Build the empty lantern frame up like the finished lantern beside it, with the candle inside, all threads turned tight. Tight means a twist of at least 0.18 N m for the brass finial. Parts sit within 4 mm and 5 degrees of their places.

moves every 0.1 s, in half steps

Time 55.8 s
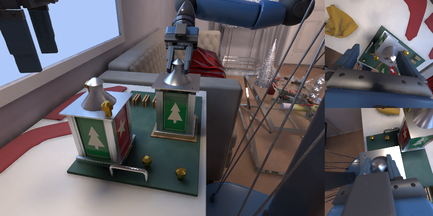C531 R512545375486569429402500519039e600506407 L449523329497600502476497597094e528483313

R502518500
R500510500
hold
hold
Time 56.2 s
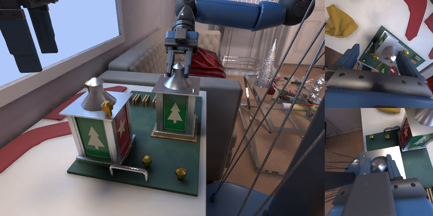C531 R512548375486569429402500519039e599506407 L449523329496600502476497597094e528483313

hold
R500502500500500500517
hold
hold
R500500500
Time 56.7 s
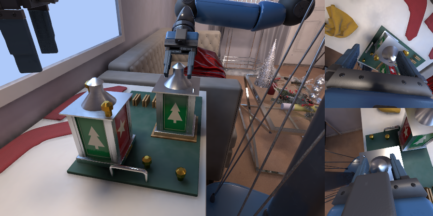C531 R512548375486569429402500519056e599506407 L449523329497600502476497597094e528483313

hold
hold
R502492506
R505480516
R506464530
